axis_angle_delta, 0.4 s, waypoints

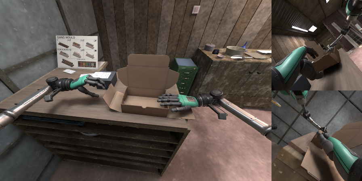R 495 -134 -1, -7 62 -78, -10 77 62, 29, tips 55 104 74, 27 143 97, 4 153 102, -18 146 96, -41 122 86. L 522 239 97, 10 -78 -61, -7 61 -79, 58, tips 15 -10 124, 23 -84 125, 6 -84 125, -10 -40 66, -21 -39 60. Base. Head 6 32. Camera 142 10 422, 77 8 -63, 10 -100 -1

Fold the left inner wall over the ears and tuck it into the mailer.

right position: 0.0 -0.3 -2.2; rotation: -0.72 0.68 -0.15 4.1; gripper: 1.4; thumb: 0.0 0.0 0.0; index: 0.3 -1.0 0.9; middle: 0.0 0.0 0.0; ring: 0.0 0.0 0.0; little: -0.4 -1.3 1.1
left position: 0.7 -0.1 -0.3; rotation: 0.34 0.94 -0.01 0.2; thumb: 0.0 0.0 0.0; index: 0.1 0.0 0.0; middle: 0.0 0.0 0.0; ring: 0.0 0.0 0.0; little: 0.0 0.0 0.0
base: 0.0 0.0 0.0
head: -0.1 0.0
